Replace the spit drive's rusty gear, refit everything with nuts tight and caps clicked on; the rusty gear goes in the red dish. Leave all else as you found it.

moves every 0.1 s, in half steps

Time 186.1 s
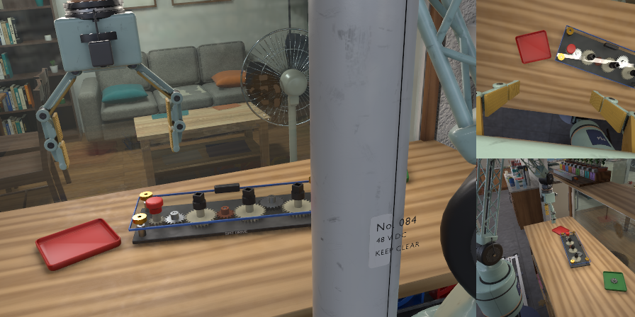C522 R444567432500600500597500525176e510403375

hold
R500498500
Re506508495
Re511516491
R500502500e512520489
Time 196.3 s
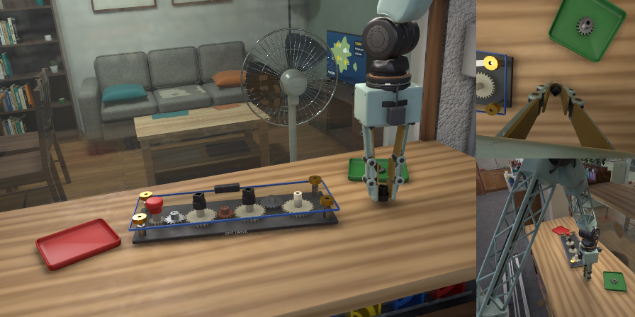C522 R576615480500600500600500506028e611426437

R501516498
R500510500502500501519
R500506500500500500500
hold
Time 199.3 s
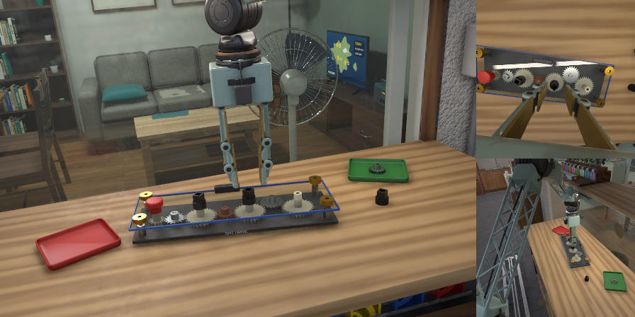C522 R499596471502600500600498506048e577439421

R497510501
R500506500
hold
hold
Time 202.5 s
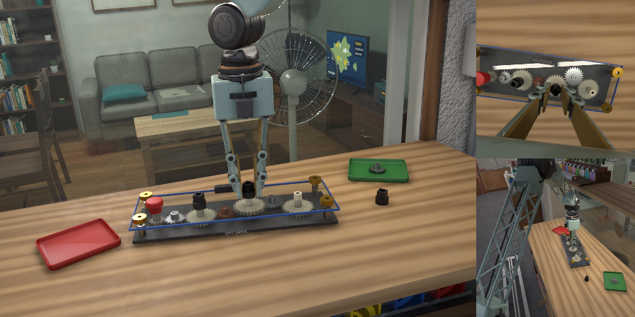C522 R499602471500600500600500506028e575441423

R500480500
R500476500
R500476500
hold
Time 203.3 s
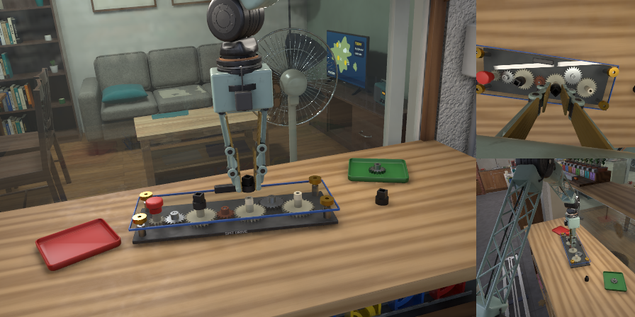C522 R499599471500600500600500506028e576440422

R490502447
R485502419
R482502403
R482500393
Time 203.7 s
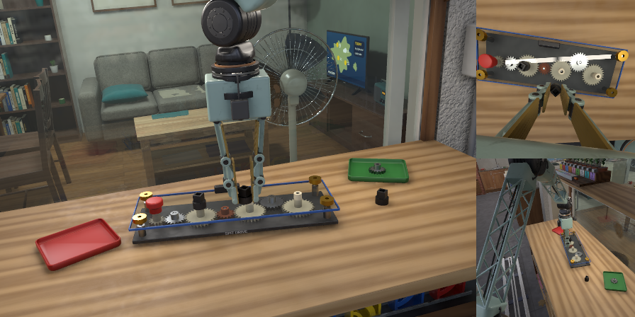C522 R496599456500600501600500506028e575437413

R481500390
R481508390
R482514393
R483534405
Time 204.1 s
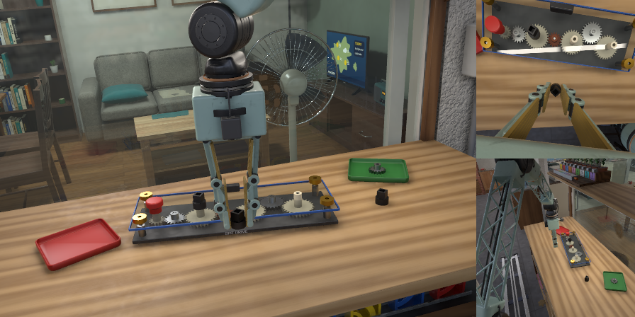C522 R492601433500600502600500506028e572434400

R487554420
R490564452
R496558478
R499546494
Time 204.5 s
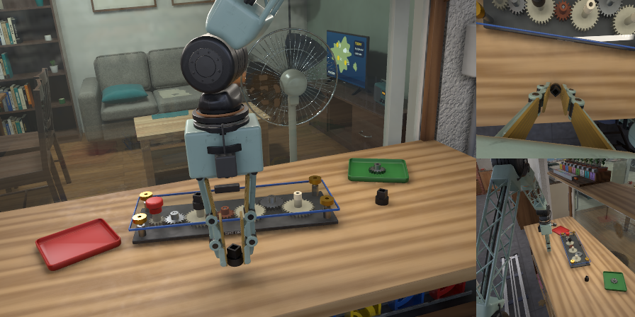C522 R490612421501600501600499506028e564439396

R500532500
R500518500
R500508500500500500519
R500504500
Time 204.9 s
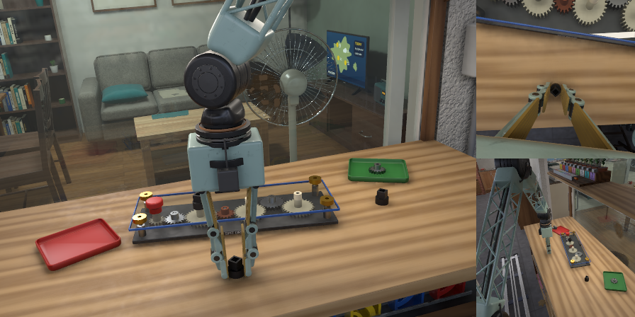C522 R490617421500600500600500506028e562442397

hold
hold
hold
hold
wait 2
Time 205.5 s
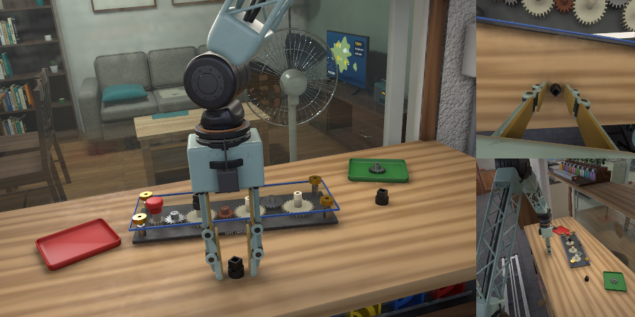C522 R490617421500600500600500506047e562442397

R500490500
R500478500
R500466500
R499460502500500500508
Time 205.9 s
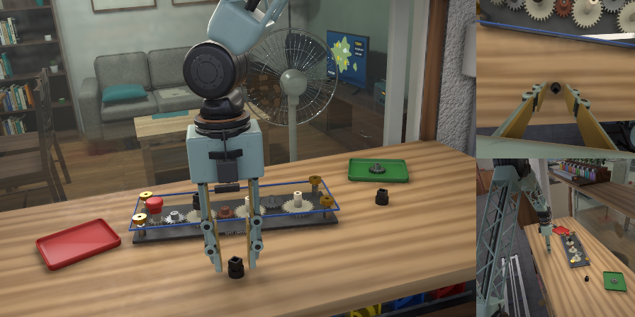C522 R490612421500600500600500506048e564440397

R494448505
R485436514
R467434538
R446446560
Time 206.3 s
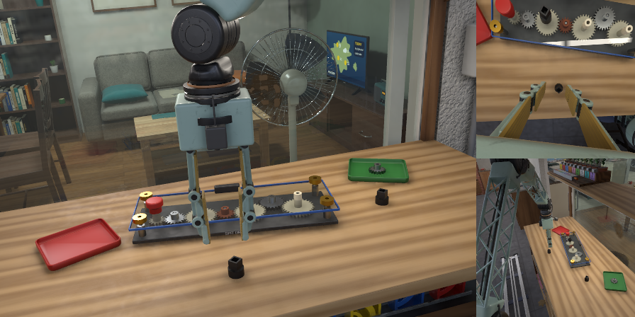C522 R485599426500600500600500506056e569436396

R433472575
R427492581
R425502584
R425504584
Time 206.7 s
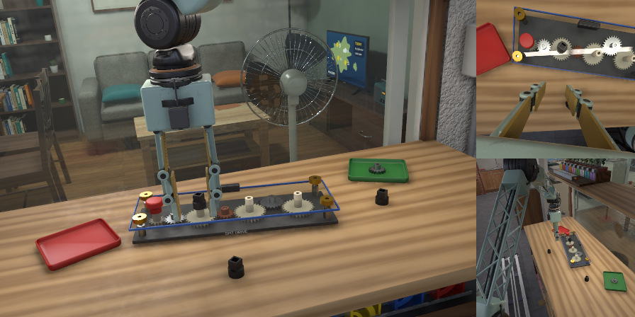C522 R470596443502600499600498506056e562445405

R425502584
R425504584
R426506583
R431506576
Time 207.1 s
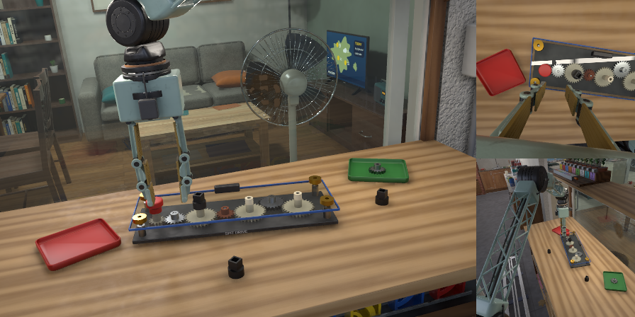C522 R455596460502600499600498506056e552461415

R441504564
R458506551
R475508529
R490510510
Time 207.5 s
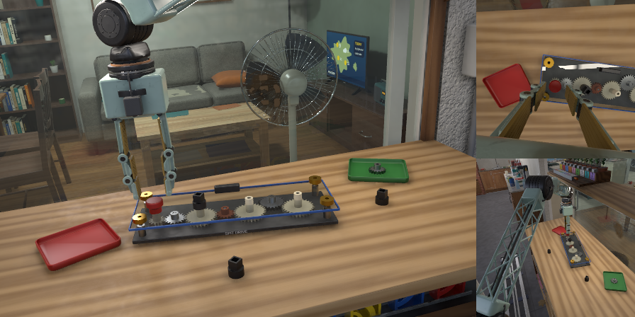C522 R447597468502600499600499506056e546473421

R498510499
R500506500
hold
hold
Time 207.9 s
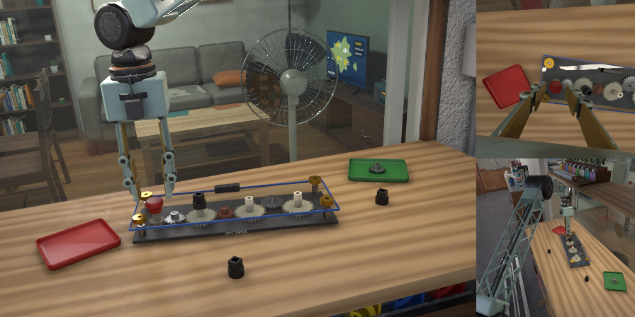C522 R447598468500600500600500506056e546472421

hold
hold
hold
R500512500
R500526500
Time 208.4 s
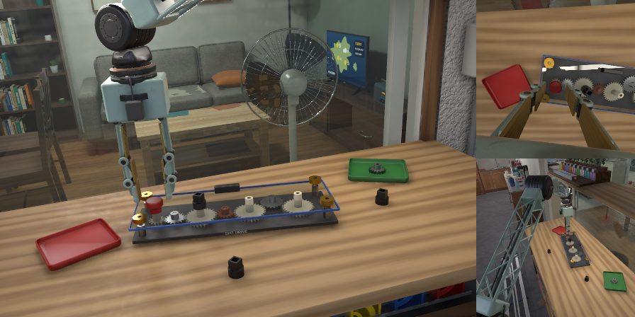C522 R447600468500600500600500506056e546472421

R500532500
R500526500
R500518500
R500514500
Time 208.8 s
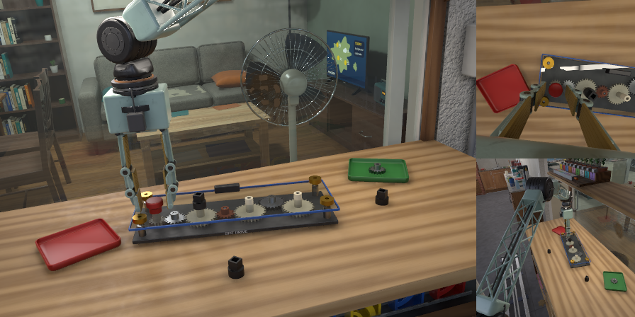C522 R447605468501600500600500506056e545475421

R500510500
hold
hold
R500500500500500500460
R500500500500500500460
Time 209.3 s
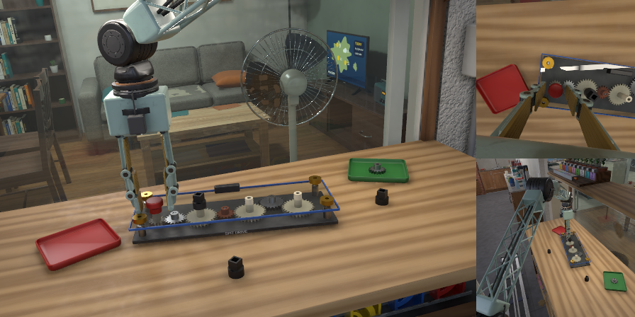C522 R447606468500600500600500506056e545475421

R500502500500500500460
hold
R500500500500500500460
R500500500500500500490
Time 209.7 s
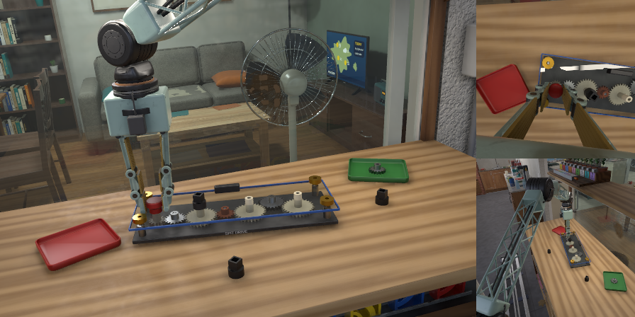C522 R447606468500600500600500506035e545475421

R500500500500500500490
R500500500500500500490
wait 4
R500488500
R500476500
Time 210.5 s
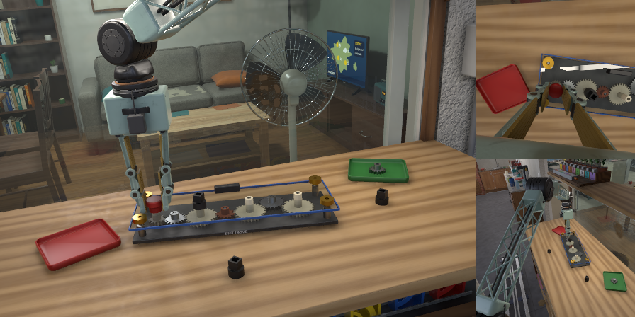C522 R447604468500600500600500506034e545475421

R500472500
R500478500
R500484500500500500500
R500480500
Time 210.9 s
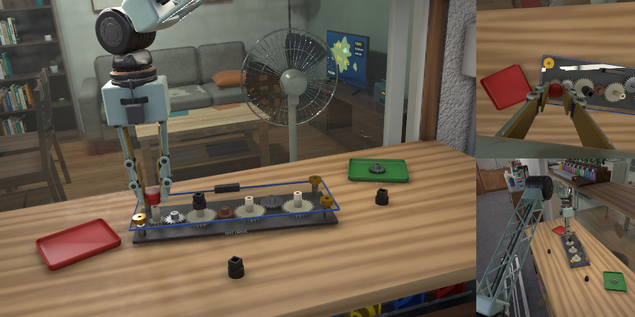C522 R447600468500600500600500506034e546473421

R500488500
R500492500
hold
hold
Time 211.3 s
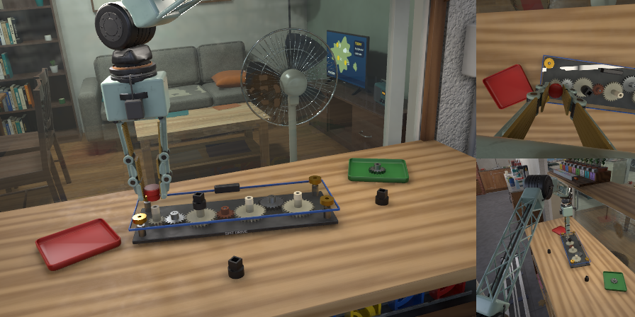C522 R447598468500600500600500506034e547472421

hold
hold
R514500480
R530502457
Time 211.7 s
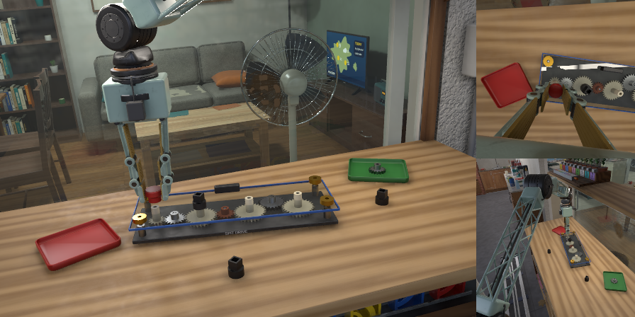C522 R449599466500600500600500506034e547471420

R544500433
R552500422
R560504413
R559512412
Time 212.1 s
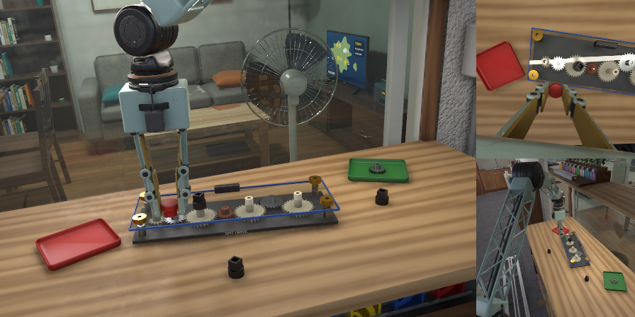C522 R460600449498600501600501506034e554456410

R553534423
R543556437
R526564462
R511558484
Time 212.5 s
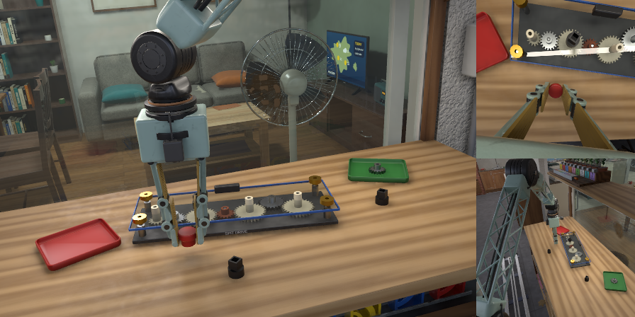C522 R468610438500600501600500506034e555452404

R503544495
R500530500
R500516500
R500512500500500500521
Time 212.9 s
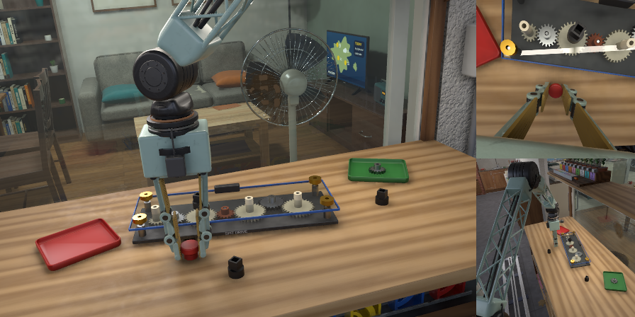C522 R468617437500600500600500506034e552456406

hold
hold
hold
hold
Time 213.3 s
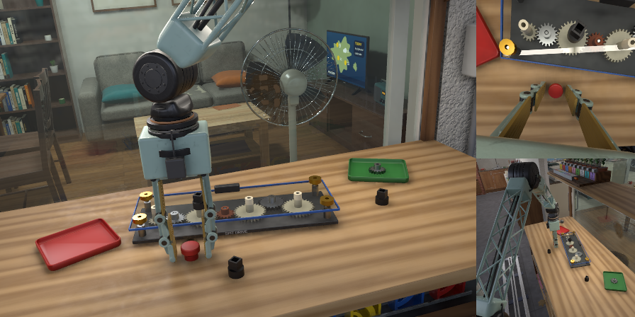C522 R468617437501600500600499506055e552456406

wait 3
R500496500
R500490500500500500492
R499464502
R501438506
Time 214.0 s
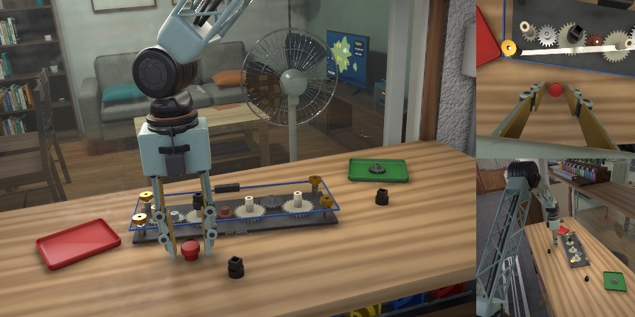C522 R468614437500600500600500506054e553454405

R503418524
R505418545
R507438571
R509460589
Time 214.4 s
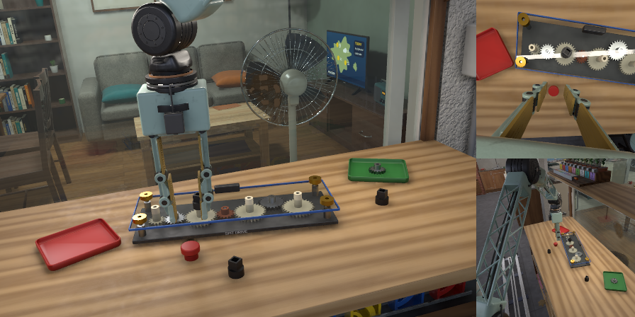C522 R469598446500600500600500506048e560448408

R511484600
R511498597500500500500
R509502582
R506504562
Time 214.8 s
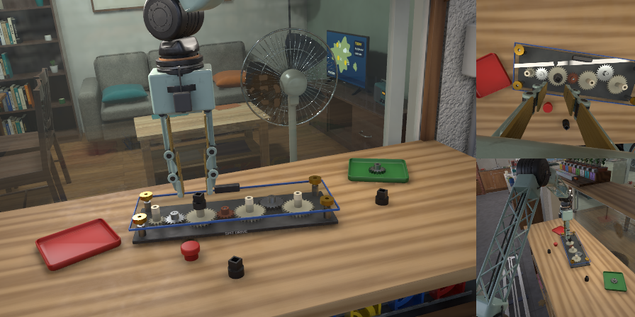C522 R471595465500600499600500506048e561452419

R503506534
R501510513
hold
R501504498
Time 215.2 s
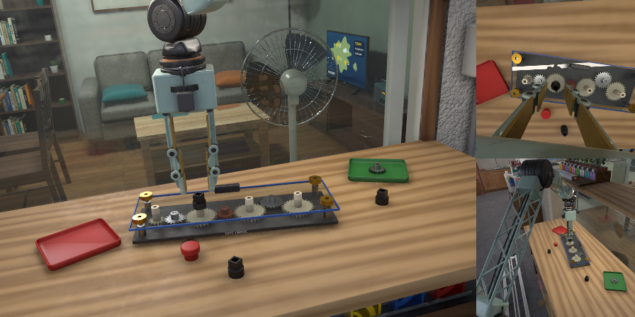C522 R471597470500600499600500506048e561454421

R501502498
hold
hold
hold
hold
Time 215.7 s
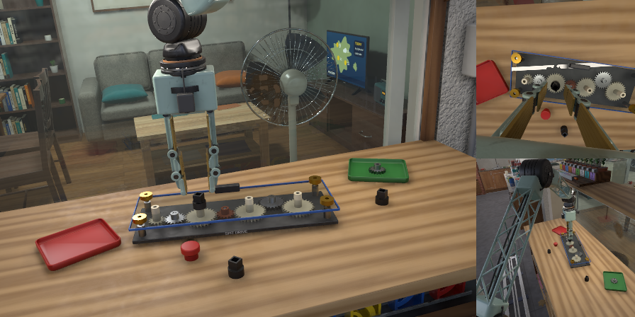C522 R471597470500600500600500506048e561453421

R500514500
R500530500
R497536501
R500532500
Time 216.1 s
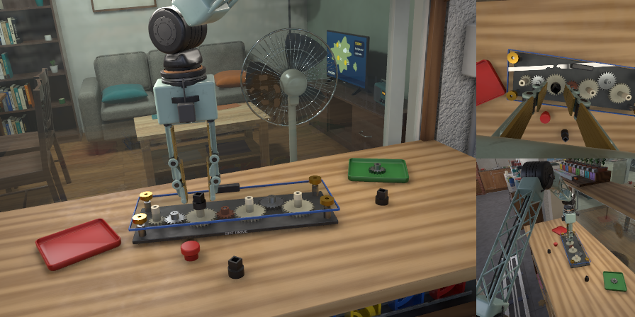C522 R471603470500600500600500506048e560456422

R500522500
R500516500
R500510500
hold
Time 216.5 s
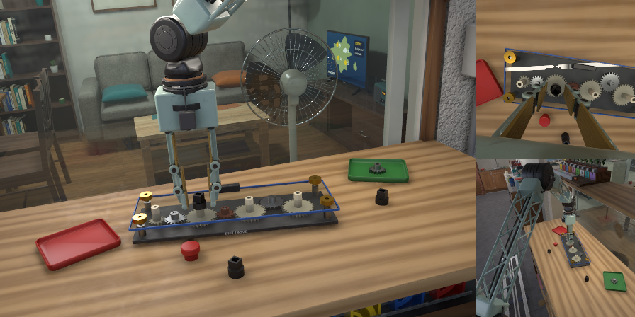C522 R471606470500600500600500506048e558457422

hold
R500500500500500500460
R500500500500500500460
R500502500500500500460
R501500498500500500460
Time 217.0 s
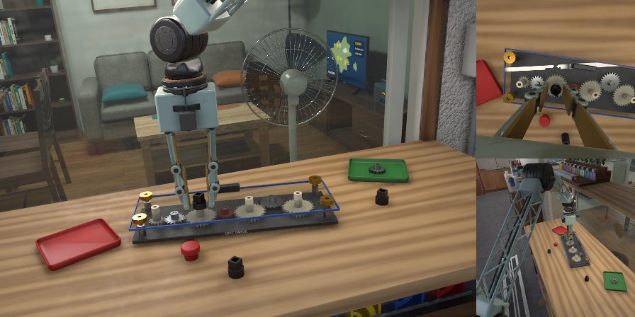C522 R471606470500600500600500506033e558457422

R500500500500500500467
hold
hold
hold
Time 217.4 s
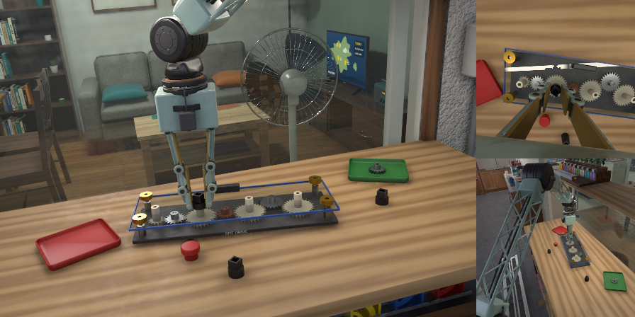C522 R471606470500600500600500506028e558457422

R500488500
R500478500
R501474498
R500478500
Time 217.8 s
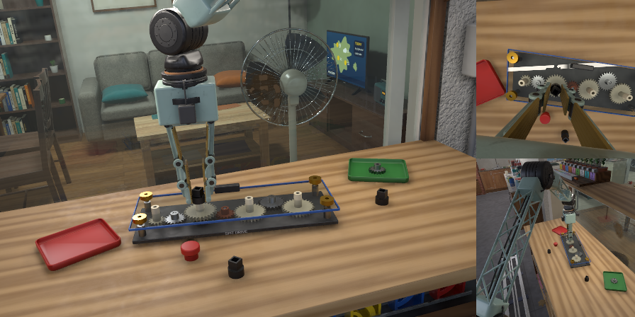C522 R471602469500600500600500506028e560456422

R500482500
R500478500
R500474500
R500474500
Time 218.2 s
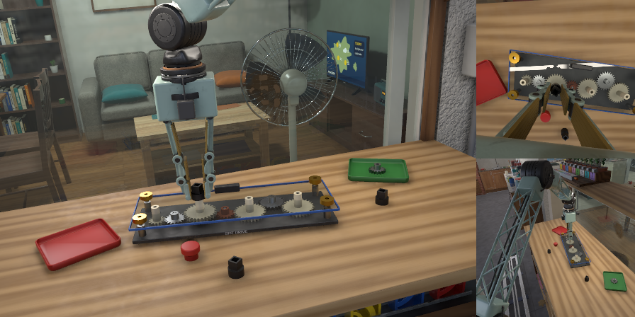C522 R471599470500600500600500506028e560455421

hold
R500504500
hold
hold
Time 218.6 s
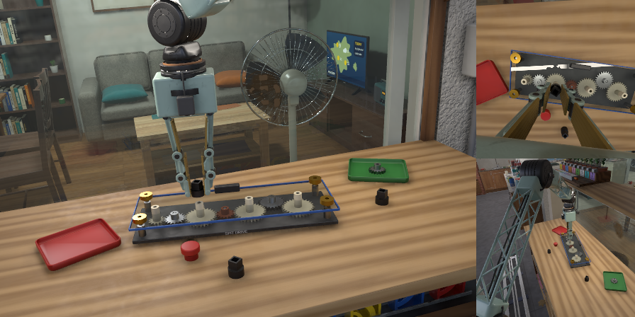C522 R471598470500600500600500506028e561454421

R509502480
R520502458
R529500433
R537502419
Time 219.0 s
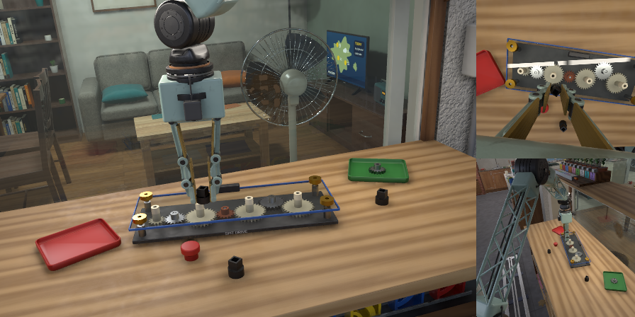C522 R476599459499600501600501506028e563449416

R541510409
R540516411
R535536422
R528556439
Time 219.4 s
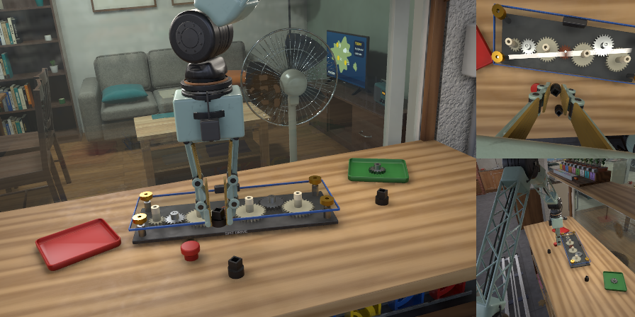C522 R484604442499600501600501506028e566442407

R516562463
R509554484
R502540497
R500530500
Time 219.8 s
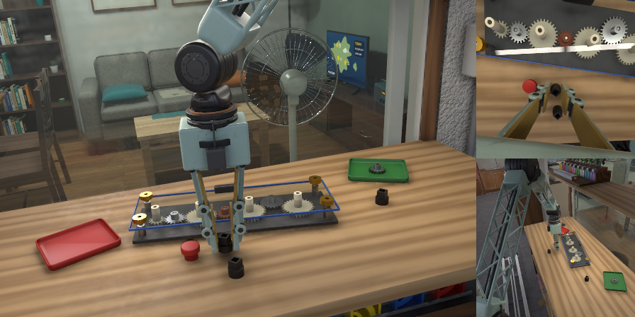C522 R485615438500600500600500506028e562446406

R501516498
R500510500500500500520
R500506500
hold
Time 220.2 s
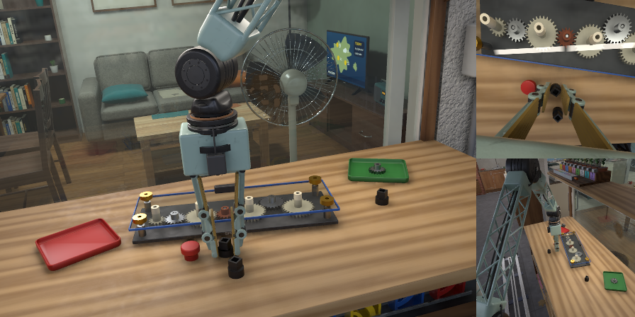C522 R485617438501600500600499506036e560447407

hold
hold
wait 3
R500488500
R500476500
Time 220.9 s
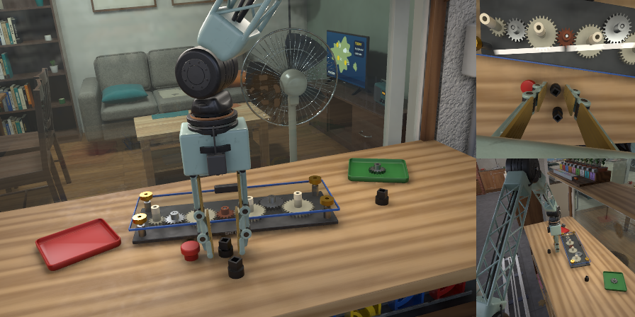C522 R485616438500600500600500506048e561447407

R500464500
R499460502500506500496
R489450505500528500500
R473446511500554500500
